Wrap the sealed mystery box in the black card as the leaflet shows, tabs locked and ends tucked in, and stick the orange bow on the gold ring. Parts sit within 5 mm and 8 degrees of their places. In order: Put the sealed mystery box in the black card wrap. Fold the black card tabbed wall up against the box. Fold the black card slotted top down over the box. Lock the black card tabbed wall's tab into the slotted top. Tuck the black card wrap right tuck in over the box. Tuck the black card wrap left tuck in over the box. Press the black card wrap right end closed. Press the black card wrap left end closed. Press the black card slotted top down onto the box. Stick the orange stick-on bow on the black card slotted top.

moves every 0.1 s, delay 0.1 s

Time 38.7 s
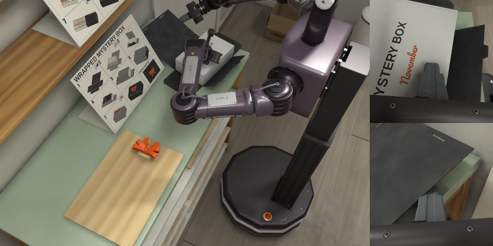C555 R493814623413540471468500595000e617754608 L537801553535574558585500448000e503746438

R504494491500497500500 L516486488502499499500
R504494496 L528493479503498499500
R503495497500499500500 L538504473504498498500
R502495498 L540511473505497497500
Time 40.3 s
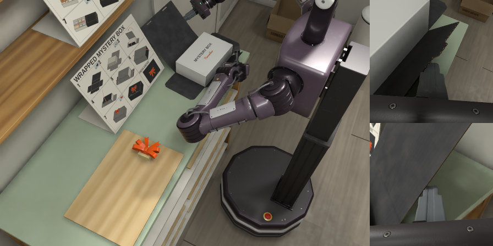C555 R501800613419538455452500588000e627746611 L560812549505564576600500493000e510767433

R526478476501489499500 L496494504500493500500
R528483475501491498500 L495494504500493500500
R529488474502493497500 L494494505500492500500
R530493473504495495500 L493495506500492500500
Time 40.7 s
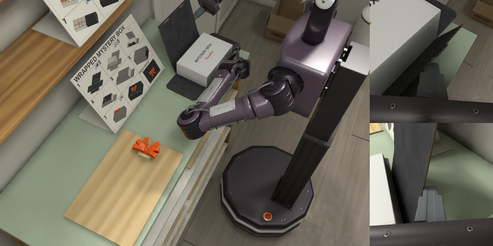C555 R513791603428540444438500579000e636740613 L558810551496564577600500505000e510768437

R530498472506497493500 L492495508500492500500
R530505473508498491500 L491495508500491500500
R528511474509498488500 L491496508501492500500
R524516477510499487500 L493498505501494500500
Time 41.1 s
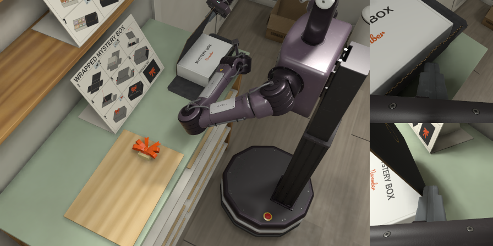C555 R524789593434549444435499576000e647736612 L555808555488565575599500516000e511769443

R518516481510499488500 L495498503501496501500
R510510490506499492500 L498498502500498501500
L499498501500499500500
R501501499 L500499500
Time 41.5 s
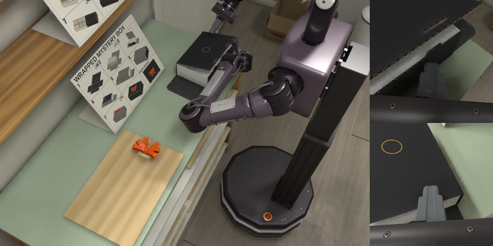C555 R534795585445568452434499575000e648734612 L552808557481564574597501524000e512771446

hold
hold
hold
R502502498 L501499498
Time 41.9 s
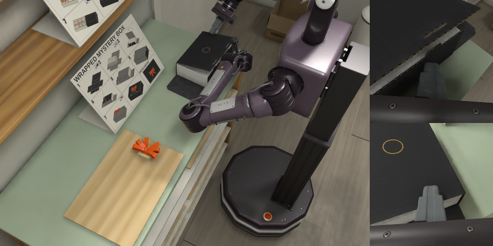C555 R534796585445568452434500575000e648734612 L552808557481564574597500524000e512771446

R502505498 L502499497
R502505498e497497500
R501504498 L501499498
R501504498
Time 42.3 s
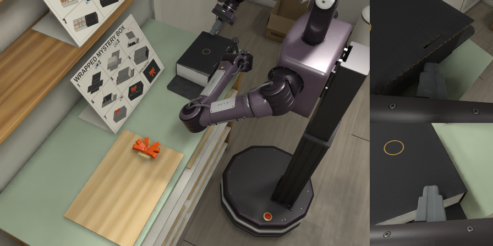C555 R534798585445568452434500575000e648734612 L553808556481564574597500524000e512771446

R500505498
R500505499
R501506499
L499499500
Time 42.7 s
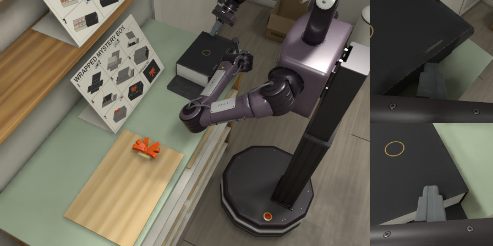C555 R534799585445568452434499575000e647734612 L553807556481564574597500524000e512771446

hold
hold
R502505499 L498499500
R502504499 Le498495501
hold
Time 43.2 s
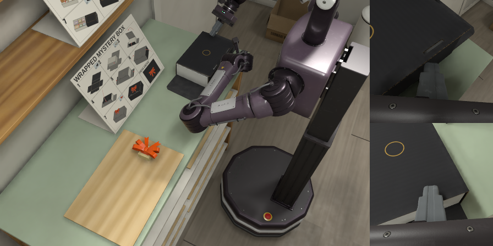C555 R534799585444567451434499575000e647734612 L553807556482564574597500524000e512771446

L498500500
hold
R501505498 L498500500
hold
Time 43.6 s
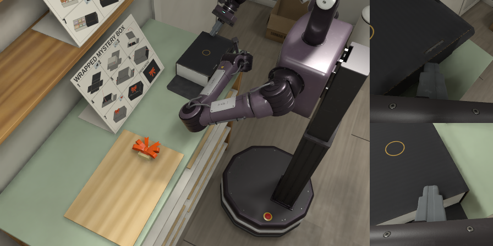C555 R534799585444567452434499575000e648734612 L553807556482564574597500524000e511770446

R501506499
hold
hold
R502506498
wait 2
R503505498
R503504497
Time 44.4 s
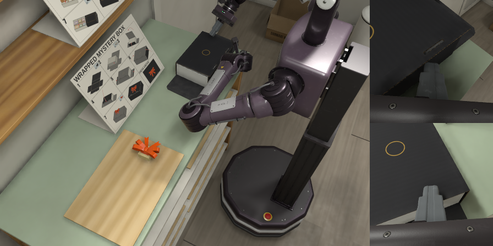C555 R534799585444567452434499575000e647734612 L552807557481564574597500524000e511770446

R503504497
R503505497
R502503499 L499500500
R501504499
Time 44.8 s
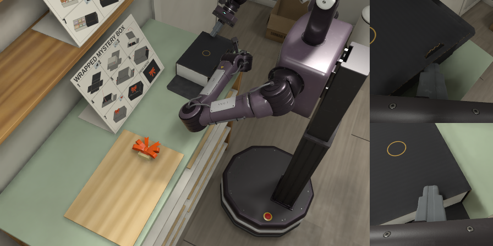C555 R535799584445568452434500575000e648734612 L552807557481564574597500524000e511770446

hold
hold
R500496500501503498523 L507498489499505500523
R499489501502505497500 L513495478497509500500
R501484501503508497500 L508486471495506499500
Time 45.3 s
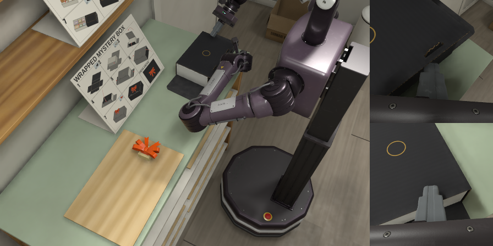C555 R535799585445569453435500576000e648734612 L553807555484565574598500521000e511770445

R507485503503512497500 L497476468493501498500
R511490507502514497500 L485472468491496498500e486468509
R512495509502515497500 L475472469490493498500e482445504
R512499509501517497500 L469479473492491499500e485444490
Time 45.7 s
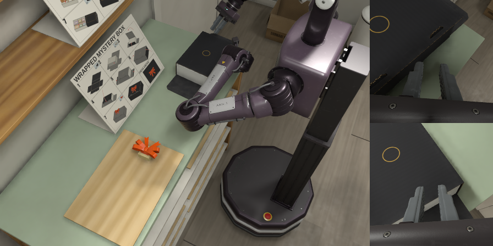C555 R537794587441573465449500586023e653733610 L552798542488572569598500518023e507762444

R511500508501517498500 L466488477494489499500e491455480
R510501508501517498500 L462496479496488499500e496464473
R510502508501518497500 L458501481498488499500e500471466
R510502508501518497500 L456504482499488500500e504484467
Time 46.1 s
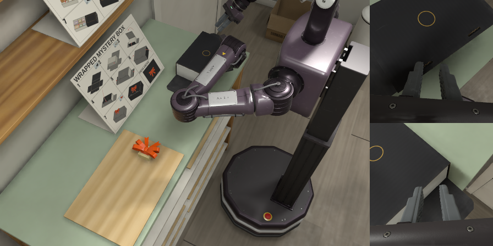C555 R542794591437575482473500596023e660734608 L537793532479578559594500533023e503741436

R509502508500517498500 L456504483499487500500
R510505509500517498500 L457505483499487499500
R509506510500517498500 L459506483500487500500
R509508510499517498500 L463507484500488500500
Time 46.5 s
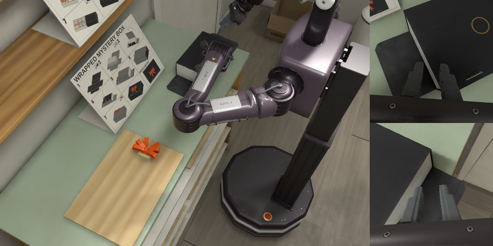C555 R546795595437578497496501600023e664735607 L520794526470579554587500549023e505738423

R508510509497517498500 L468510486500488499500
R507514510496517499500 L472515487500486498500
R505518511495517500500 L475520488501485497500
R503522512493516501500 L481525490502485496500
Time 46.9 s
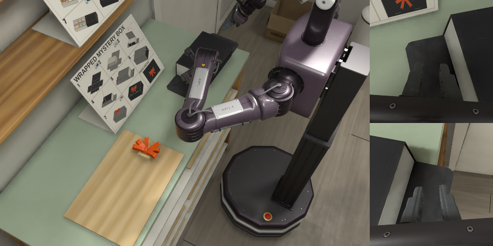C555 R550800601441580512526505596023e663735607 L502800519461580546574498567023e507740417

R502525511492514501500 L486528492503485496500
R502523510493513501500 L491525494503486497500
R502520508494511501500 L493520494502489497500
R501511504497506501500 L497511496501494498500
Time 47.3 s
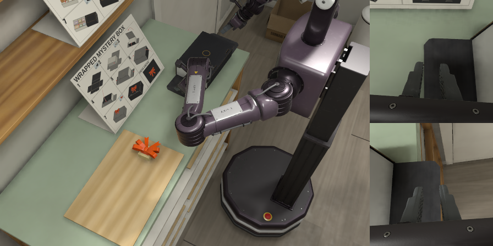C555 R550811606443581516547516587023e662737608 L495811516456581539557492582023e507745416

L500503498
hold
R501499499
L500499499
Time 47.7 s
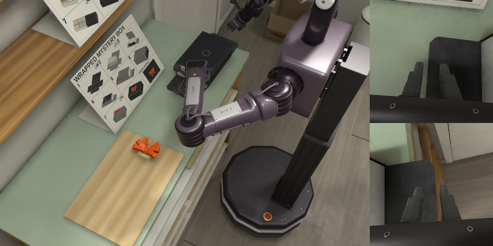C555 R550814607443581517551518584023e662737608 L494814515456581537552490585023e508747416

hold
R500503498 L500503500
R499510497499500501500 L501510501501499500500
R498513497 L502513501
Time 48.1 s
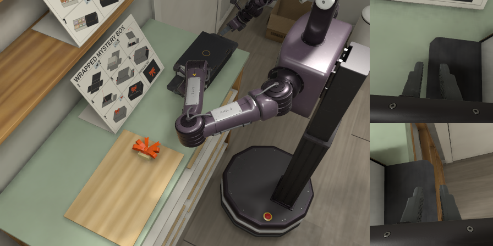C555 R550815607443581517551518584023e661737608 L494815515456581537553490585023e508747416

R499509497 L502509501
R499505497 L502505501
R500503497 L502503501
R500502497 L502502501
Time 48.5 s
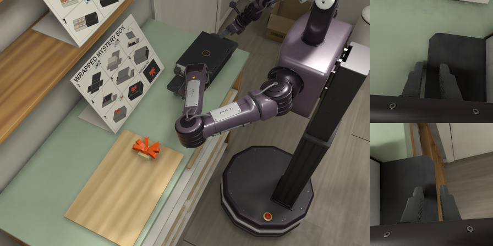C555 R549819606443580516551520584023e660738609 L494819516455581537552489585023e508749417

R499501496 L503501502
R498500495 L504501503
R498499496 L504501504
R498499496 L504500504
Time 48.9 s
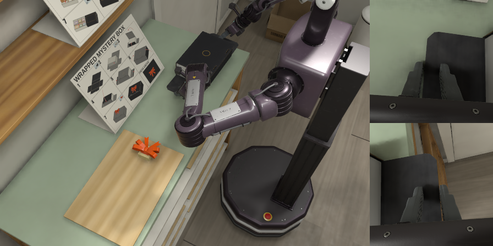C555 R549820605443580517551519584023e659738609 L495820517455581537552490585024e507750419

L504500504
R499499497
hold
hold
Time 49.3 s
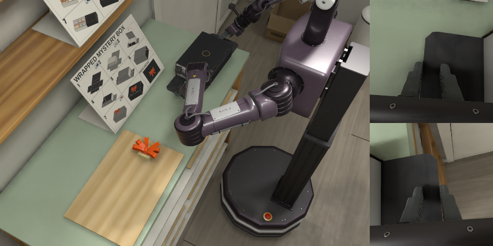C555 R549820605443580517552519583024e658738609 L495820517454581536551491585025e507750420

R499498497 L504499504
R499497497501499500500 L504497504
R499493496504499498500e489495502 L504493504
R498487495506499496500 L504487504
R496481492506499496500 L505481506500501500500
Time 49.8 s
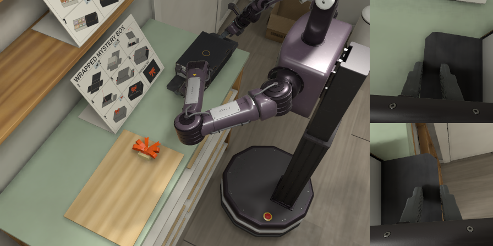C555 R549819605445581520552515584024e657737610 L495819518454581536551491585025e507749420

R497480493505499497500 L505479505497501502500
R506490507505499498500 L496490491496501503500
R515502523505500497500 L487504476495500503500
R517510525503500498500 L485511472
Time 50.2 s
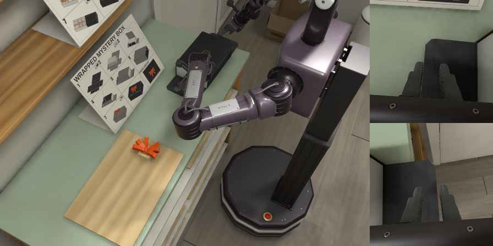C555 R550814607450582528552503585023e653735610 L493813515452582532552498585023e506747423

R512513517 L490514479
R505512506 L496513491
R499509497 L502509503
R496506493 L505505507
